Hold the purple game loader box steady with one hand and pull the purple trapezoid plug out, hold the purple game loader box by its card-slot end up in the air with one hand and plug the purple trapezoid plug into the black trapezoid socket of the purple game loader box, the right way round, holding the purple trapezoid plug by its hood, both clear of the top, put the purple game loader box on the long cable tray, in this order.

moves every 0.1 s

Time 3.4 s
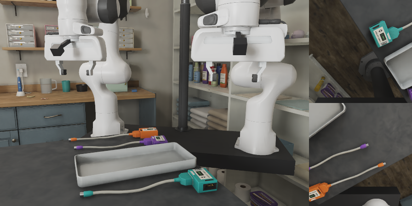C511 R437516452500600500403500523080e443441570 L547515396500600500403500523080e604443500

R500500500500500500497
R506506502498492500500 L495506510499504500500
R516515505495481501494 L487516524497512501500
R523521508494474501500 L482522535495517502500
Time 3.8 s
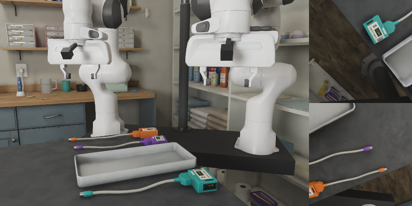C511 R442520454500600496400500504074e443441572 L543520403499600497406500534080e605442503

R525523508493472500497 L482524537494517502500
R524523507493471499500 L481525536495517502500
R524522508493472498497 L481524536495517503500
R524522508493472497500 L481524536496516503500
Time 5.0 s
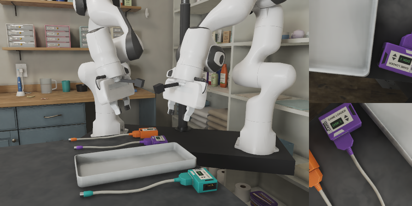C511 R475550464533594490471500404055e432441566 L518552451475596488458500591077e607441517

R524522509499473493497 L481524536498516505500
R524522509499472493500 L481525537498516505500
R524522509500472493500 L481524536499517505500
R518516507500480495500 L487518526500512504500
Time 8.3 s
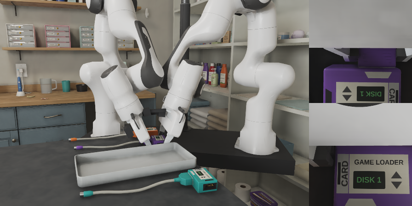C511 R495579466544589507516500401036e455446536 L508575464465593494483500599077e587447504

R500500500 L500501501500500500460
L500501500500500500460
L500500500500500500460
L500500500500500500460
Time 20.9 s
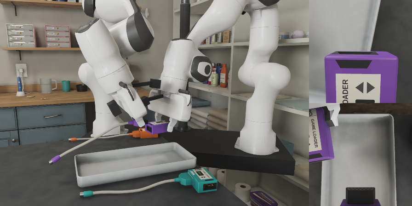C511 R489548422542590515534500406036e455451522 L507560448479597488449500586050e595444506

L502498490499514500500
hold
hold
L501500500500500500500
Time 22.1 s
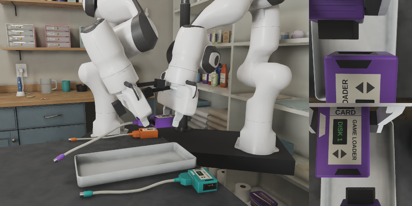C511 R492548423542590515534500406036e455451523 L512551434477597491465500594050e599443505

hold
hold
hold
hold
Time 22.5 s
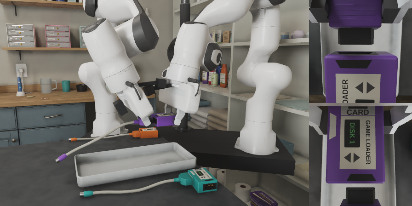C511 R493547423542590515534500406036e455451523 L513549431477597491465500594050e599443505

hold
R502501500
R504501501501499500500
R505501502
R505500502
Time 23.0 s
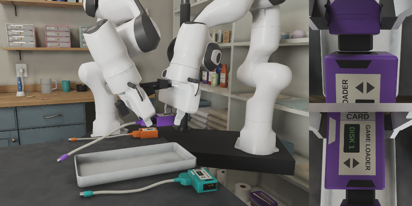C511 R495548424542589516535501406036e456451523 L513549431477597491465500594050e599443505

R507499503
R509499503
R511500504e506500503
R512500505
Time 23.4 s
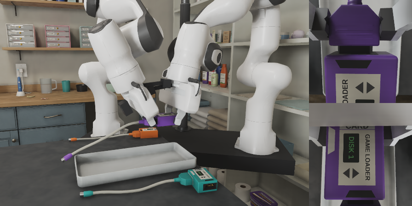C511 R497548424541590516535501406036e457451523 L513549432477597491465500594050e599443505

R513500506
R514500506 L497499499
R514500506
R510500504
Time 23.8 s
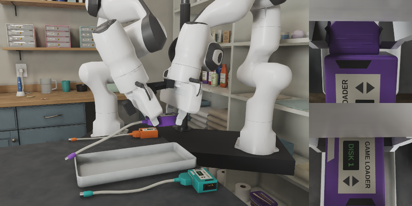C511 R499548425541590516534500406036e458451524 L514549432477597491465500594050e600443505

R500500501
R491500498
R491500497
hold
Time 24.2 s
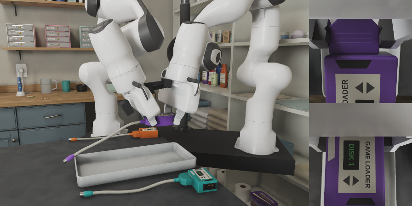C511 R498548425542589516535500406036e457451523 L512549431477597491465500594050e599443505

hold
hold
R500500500
hold
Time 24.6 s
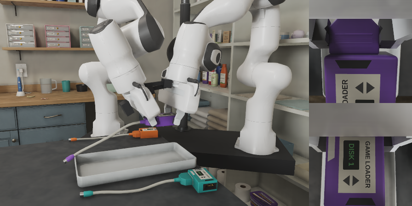C511 R498548425542589516535501406036e457451523 L513549431477597491465500594050e599443505

hold
hold
hold
R500500500
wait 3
R500500500500500500519
hold
hold
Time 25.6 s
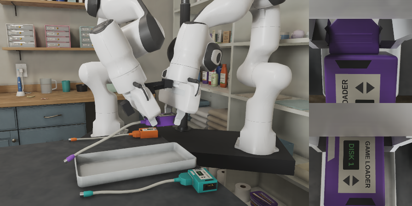C511 R498548425542589516535500406044e457451523 L513549431477597491465500594050e599443505

hold
hold
hold
R498498500 L500501500
R491488497 L500509500
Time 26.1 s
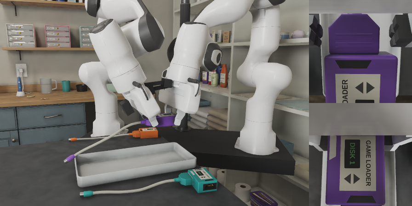C511 R497547425542589516535501406055e457451523 L513550431477597491465500594050e599443505

R484477494 L500520500
R482470493 L499533500
R485470494 L499541500
R487470495 L500546501
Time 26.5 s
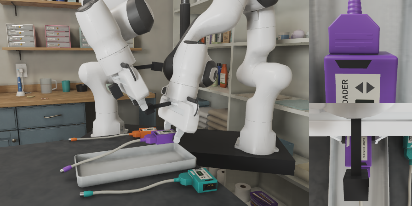C511 R491536422542589516535500406055e453449526 L513562431477597491465500594050e590446502

R487472495 L501544501
R491481496 L501532500500500500500
L500517500
R501500500 L500508500
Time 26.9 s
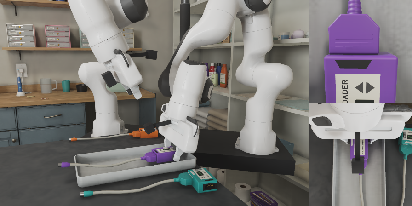C511 R487528420542589516535500406055e451448527 L513577432477597492465500594050e580451497

L500506500
L500504500
hold
hold
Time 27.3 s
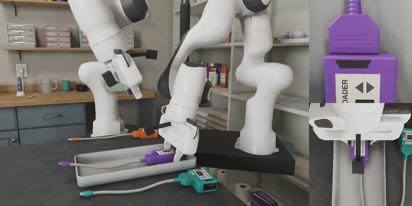C511 R487528421542589516535501406055e451448527 L513578431477597491465500594050e579452496

L500501500500500499518
hold
hold
hold
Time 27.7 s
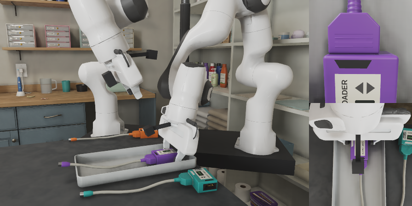C511 R487528421542589516535501406055e451448527 L513578431478597491465500594068e579452497

hold
hold
L503488502
L508466503
L511449504
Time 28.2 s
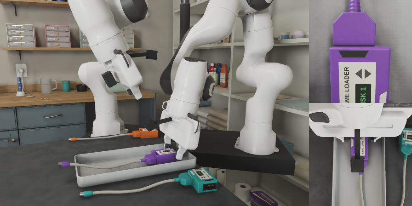C511 R487528421542589516535501406055e451448527 L514572432478597491465501594068e585449499

L512447505
L510460504
L506481501
hold
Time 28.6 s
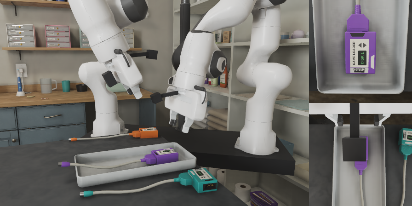C511 R487528421542589516535501406055e451448527 L518555434477597491465501594068e600443505

R499500500 L500501500
hold
hold
R500500500
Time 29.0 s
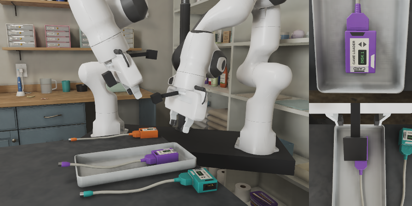C511 R487528421542589516535501406055e451448527 L518555434478597491465501594068e600443505

hold
hold
hold
hold
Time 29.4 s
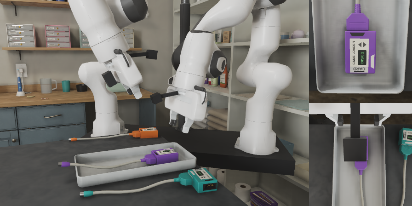C511 R487528421542589516535501406055e451448527 L518555434478597491465501594068e600443505

hold
hold
hold
hold
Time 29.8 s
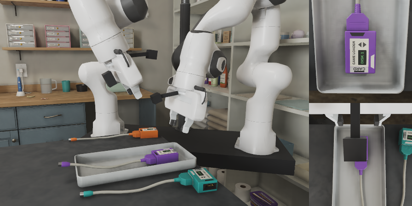C511 R487528421542589516535501406055e451448527 L518555434478597491465501594068e600443505

done
